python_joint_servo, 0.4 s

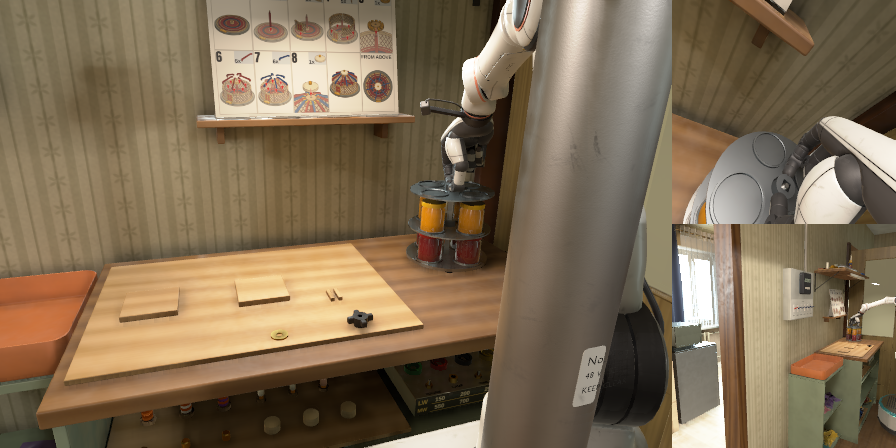R joints 24 20 88 -9 41 -17, 705 -259 173, -1 -3 -100, 94 -33 0, 13, tips 27 42 155, 25 88 156, 9 64 89, -14 61 79, -31 59 72. Torso joints 469. Base. Camera -219 321 443, 90 -28 -32, -30 -96 1
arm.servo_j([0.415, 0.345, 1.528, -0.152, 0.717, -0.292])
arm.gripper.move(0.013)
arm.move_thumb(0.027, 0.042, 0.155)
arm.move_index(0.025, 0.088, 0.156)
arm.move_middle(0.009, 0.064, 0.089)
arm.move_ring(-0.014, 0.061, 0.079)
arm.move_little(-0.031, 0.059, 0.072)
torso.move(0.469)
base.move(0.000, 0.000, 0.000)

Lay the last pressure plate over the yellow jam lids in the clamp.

arm.servo_j([0.415, 0.347, 1.539, -0.146, 0.701, -0.287])
arm.gripper.move(0.000)
arm.move_thumb(0.029, 0.067, 0.144)
arm.move_index(0.029, 0.065, 0.143)
arm.move_ring(-0.015, 0.062, 0.079)
arm.move_little(-0.030, 0.059, 0.073)
